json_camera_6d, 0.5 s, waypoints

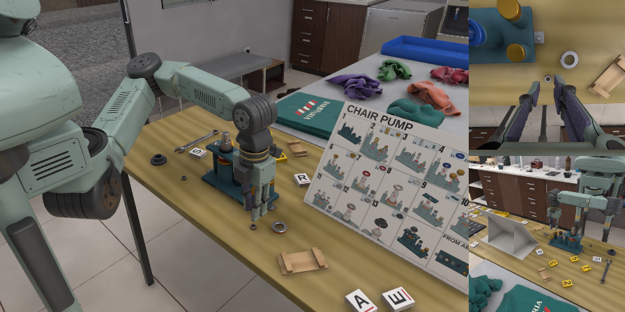R 45 123 790, 2 84 54, 69 38 -62, 25. Base. Camera 598, -2 -84 -54
{"arm": {"position": [0.045, 0.123, 0.790], "rotation": [0.728, -0.383, 0.569, 0.686, 0.382, -0.620], "gripper": 0.025}, "base": [0.000, 0.000, 0.000]}

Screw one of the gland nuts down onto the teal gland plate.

{"arm": {"position": [0.047, 0.163, 0.811], "rotation": [0.664, -0.418, 0.620, 0.748, 0.345, -0.567], "gripper": 0.025}, "base": [0.000, 0.000, 0.000]}
